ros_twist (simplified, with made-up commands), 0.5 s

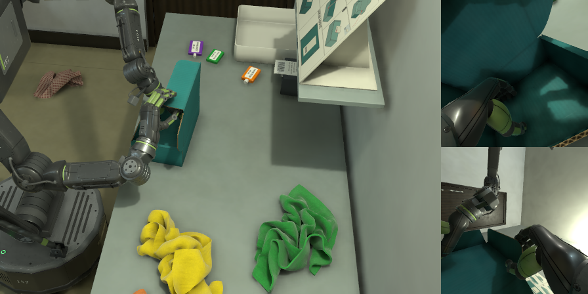R 579 -113 1018, 67 74 -5, -46 46 76, 36, tips 16 25 123, 21 76 125, 4 75 125, -13 75 121, -28 77 109. L 555 1 817, 1 1 -100, -99 14 -1, 64, tips 15 -6 124, 21 -85 125, 4 -85 125, -12 -86 121, -27 -84 111. Base. Camera 746 -1184 2028, -2 68 -74, 100 7 4

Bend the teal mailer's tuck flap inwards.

right_twist: {linear: {x: -0.015, y: -0.024, z: 0.008}, angular: {x: 0.03, y: 0.06, z: 0.00}}
right_gripper: {position: 0.046}
right_thumb: {thumb_x: 0.000, thumb_y: 0.000, thumb_z: 0.000}
right_index: {index_x: 0.000, index_y: 0.000, index_z: 0.000}
right_middle: {middle_x: 0.000, middle_y: 0.000, middle_z: 0.000}
right_ring: {ring_x: 0.000, ring_y: 0.000, ring_z: 0.000}
right_little: {little_x: 0.000, little_y: 0.000, little_z: 0.000}
left_twist: {linear: {x: 0.000, y: 0.000, z: 0.000}, angular: {x: 0.00, y: 0.00, z: 0.00}}
left_gripper: {position: 0.061}
left_thumb: {thumb_x: 0.000, thumb_y: 0.007, thumb_z: 0.001}
left_index: {index_x: 0.000, index_y: -0.005, index_z: -0.001}
left_middle: {middle_x: 0.001, middle_y: -0.004, middle_z: -0.001}
left_ring: {ring_x: 0.000, ring_y: 0.000, ring_z: 0.000}
left_little: {little_x: 0.000, little_y: 0.000, little_z: 0.000}
cmd_vel: {linear: {x: 0.000, y: 0.000}, angular: {z: 0.000}}
